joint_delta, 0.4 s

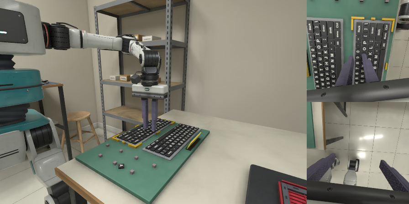R joints 107 38 -88 107 -74 98 -110, 415 -147 1018, 0 0 -100, 0 -100 0, 128. L joints 83 67 -98 99 85 -76 -42, 446 378 802, 0 0 -100, -97 -26 0, 24. Torso joints 328. Base. Camera 831 -72 1049, -61 75 -24, 77 63 0

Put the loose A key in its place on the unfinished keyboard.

L491328521455491475807500 B500500500
